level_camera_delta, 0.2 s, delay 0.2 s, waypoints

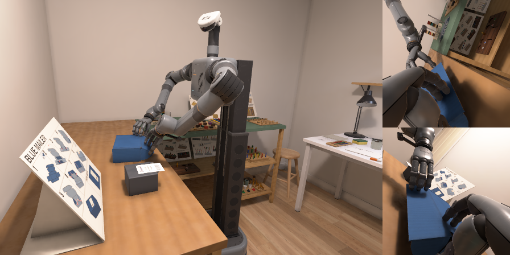R -285 384 1235, -18 85 -50, -17 -52 -83, 63, tips 17 7 124, 27 86 125, 6 87 124, -16 87 121. L -195 389 1042, -49 87 6, 13 14 -98, 62, tips 17 -7 124, 27 -86 124, 6 -84 125, -16 -87 121. Base. Camera 452, 1 25 97, 100 -4 0

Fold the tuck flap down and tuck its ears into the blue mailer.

R501516504505499497485t500500500i500498500m500491500r500500500 L520506538496488478501t499500500m500497500r500500500 B500500500
